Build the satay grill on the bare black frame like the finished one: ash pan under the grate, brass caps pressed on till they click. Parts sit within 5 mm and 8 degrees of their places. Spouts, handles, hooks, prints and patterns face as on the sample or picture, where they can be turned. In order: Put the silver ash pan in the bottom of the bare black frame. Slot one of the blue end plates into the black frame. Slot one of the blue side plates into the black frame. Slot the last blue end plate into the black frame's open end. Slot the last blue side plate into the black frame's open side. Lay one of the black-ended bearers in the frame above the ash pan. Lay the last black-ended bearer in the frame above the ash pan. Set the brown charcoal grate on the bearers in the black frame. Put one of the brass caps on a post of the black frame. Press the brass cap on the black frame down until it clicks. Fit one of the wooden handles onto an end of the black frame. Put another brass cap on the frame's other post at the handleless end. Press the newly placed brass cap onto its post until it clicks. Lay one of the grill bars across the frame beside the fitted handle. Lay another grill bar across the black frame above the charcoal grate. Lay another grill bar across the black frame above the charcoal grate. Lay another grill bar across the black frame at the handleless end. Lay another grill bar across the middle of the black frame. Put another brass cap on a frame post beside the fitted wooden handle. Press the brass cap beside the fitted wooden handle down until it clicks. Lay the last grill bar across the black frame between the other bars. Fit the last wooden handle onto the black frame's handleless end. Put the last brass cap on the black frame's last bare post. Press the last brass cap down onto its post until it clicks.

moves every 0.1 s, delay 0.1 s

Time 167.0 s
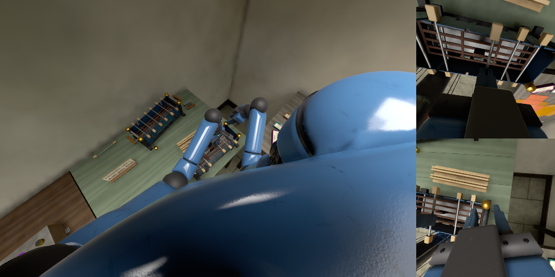C564 R535675364456587523547500588037e549650275 L515683328512598487574500567004e472635265

hold
hold
hold
L495501498 B500500500
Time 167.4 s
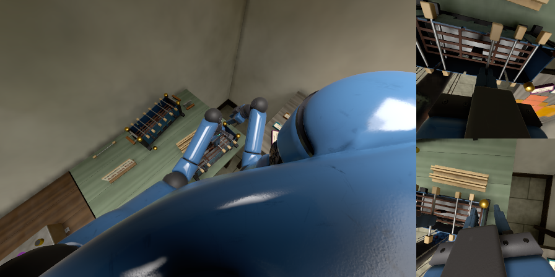C564 R534675364456587523547501588037e547650275 L515683327512598487574501567004e471635265

L493503497
L496505498
L500506500
L500505500
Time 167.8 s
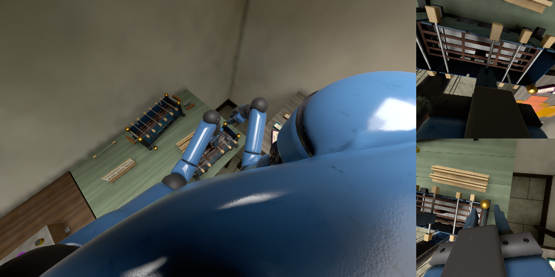C564 R534675364456587523547500588037e547650275 L513685327512598487574500567004e470636264

hold
hold
hold
hold
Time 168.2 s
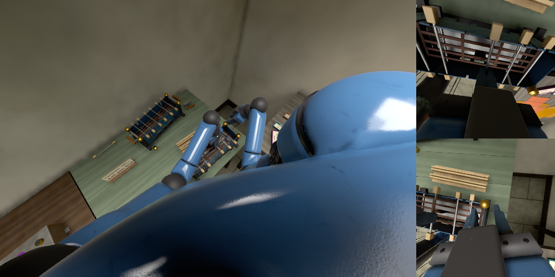C564 R534675364456587523547500588037e548650275 L513686327512598487574500567004e470637264

hold
L502503500
L503506500500499500500
L502507500
L500506500
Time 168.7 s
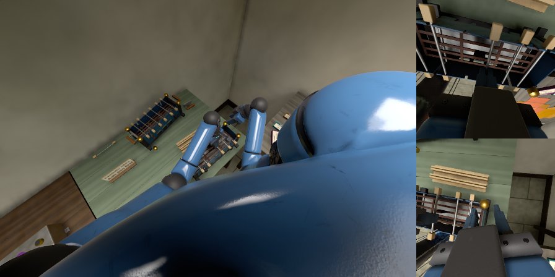C564 R534675364456587523547500588037e547650275 L514687327512598487573501568004e470636264

L499505500
L500505500
L500505500501499500500
L500504500
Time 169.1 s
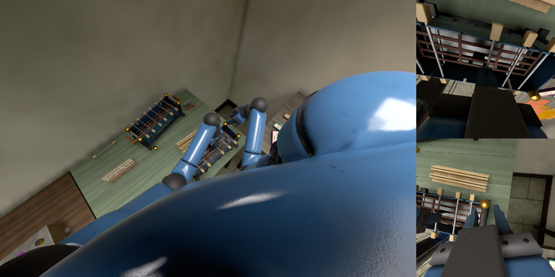C564 R534675364456587523547500588037e547650275 L514690327512598487573500568004e470636264

L500504500500498499500
L501504500500498500510
L500503500
hold
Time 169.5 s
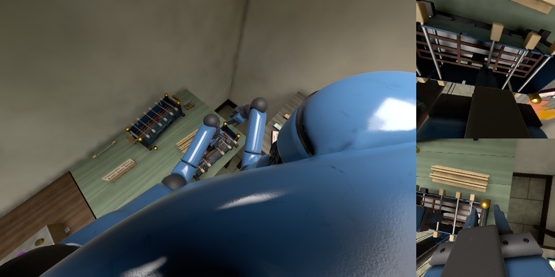C564 R534675364456587523547500588037e548650275 L514692327512598488572500569004e470637263

hold
hold
hold
hold
hold
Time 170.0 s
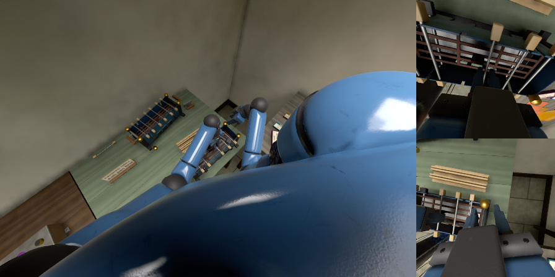C564 R534675364456587523547500588037e547650275 L514692327512599488572500570014e470637263

L500489500
L496479500500499499500
L479478501501494499500
R498500499 L461483501502489500500
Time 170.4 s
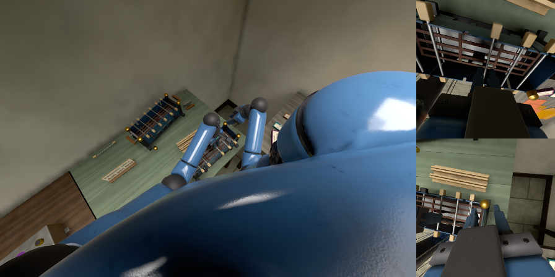C564 R534675364456587523547500588037e547650275 L513688327513598488571499570014e470637263

R488500497 L451488502503487499500
R477500495 L449492502503486499500
R464501492 L448494502503485500500
R455502489 L448495503503485500500
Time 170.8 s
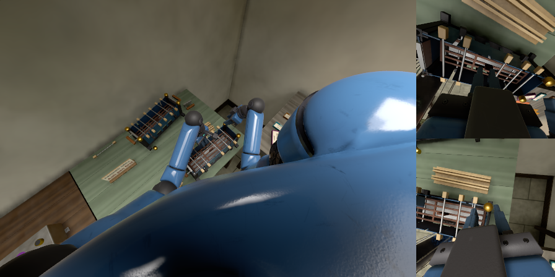C564 R529675363456587523547500588037e547650274 L493682328516599495556495582014e460642257

R451502488 L448496503503486500500
R450502488 L448497502503486501500
R449502488 L448498502503486501500
R449502488 L448497502503486501500
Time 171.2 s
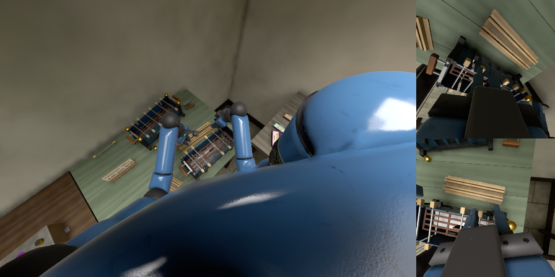C564 R508676358456587523547500588037e546650269 L470680329516599503536491593014e452645251

R449502488 L448497502503486501500
R449502489 L448498503503486502500
R449502489 L447498503503486502500
R449502489 L447498502503486502500
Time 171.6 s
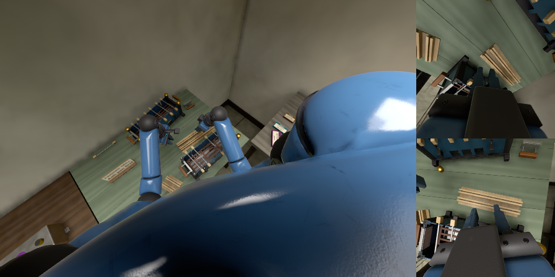C564 R485677352456587524547500588037e545650270 L447679330514598511516487598014e446646248

R449502488 L447499502503485502500
R449502488 L447499502503485502500
R449502489 L447498502503486502500
R449503489500499500500 L447498502503486502500
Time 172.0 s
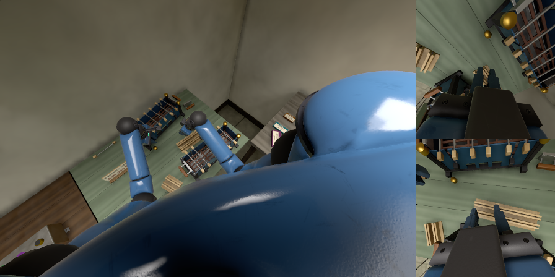C564 R463679347456587524547500588037e539649275 L423678331508598518494483598014e440646248

R449503488 L447498502503486503500
R449504488 L447498501503486503500
R449505488 L447498501503486503500
R450506488 L447498501502486503500
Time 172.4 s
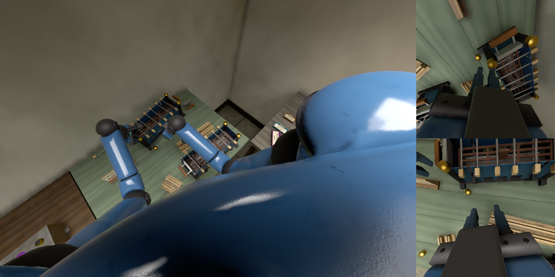C564 R440680342456587523547500588037e528647281 L399677331501597523473478594014e434644250

R451509489 L446498502502486503500
R454514490 L446498501502486503500
R467526492 L447498501502486503500
R482538496 L447498501502486503500
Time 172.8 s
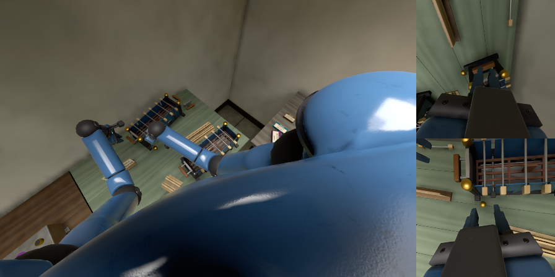C564 R418685337456587523547500588037e513642285 L375677332492596526455473585014e425641254

R493542499 L447497501502486504500
R500539500 L449497501502486504500
R502529501 L454498500501487503500
R502519501 L459498500501489503500
